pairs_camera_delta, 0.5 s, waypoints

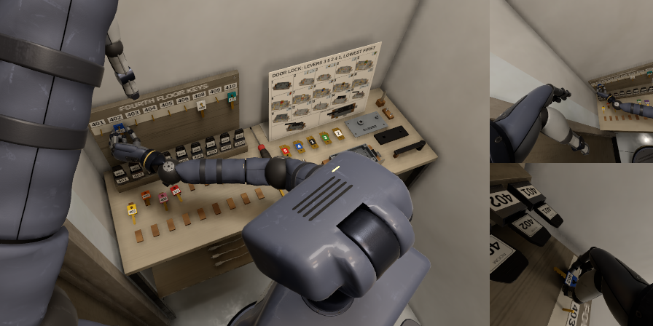R -377 -94 1064, -37 -81 45, -93 30 -21, 13, tips 14 28 124, 15 67 125, 7 44 64, -10 42 57, -21 41 52. L -177 -121 435, -1 55 84, 73 58 -37, 96, tips 15 12 123, 21 -106 124, 4 -106 125, -13 -107 122, -28 -104 102. Base. Camera 1061, 1 -55 -84

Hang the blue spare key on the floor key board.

R: position x=+1 y=+0 z=-1 rotation rx=-0.1 ry=+0.0 rz=+0.0 grip=-13 thumb thumb_x=+3 thumb_y=+7 thumb_z=-1 index index_x=+1 index_y=-6 index_z=-1 middle middle_x=+0 middle_y=+0 middle_z=+0 ring ring_x=+0 ring_y=-1 ring_z=+0 little little_x=+1 little_y=+0 little_z=+1 | L: position x=+0 y=+0 z=+0 | base forward=+0 left=+0 turn_left=+0.0
